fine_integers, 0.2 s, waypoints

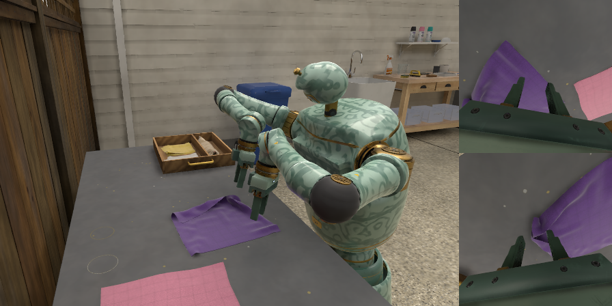R 411 -133 82, 23 2 -97, 17 98 6, 43. L 437 97 87, 19 0 -98, 70 70 14, 42. Base. Camera 781 855 563, -30 -89 -33, -95 32 0
41111,-13342,8250,2533,28969,569,4328,43721,9729,8699,11529,27258,1146,4226,0,0,0

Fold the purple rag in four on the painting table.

41071,-12857,8436,2045,29117,625,4328,44888,9846,9035,13582,26360,1286,4426,2,1,0
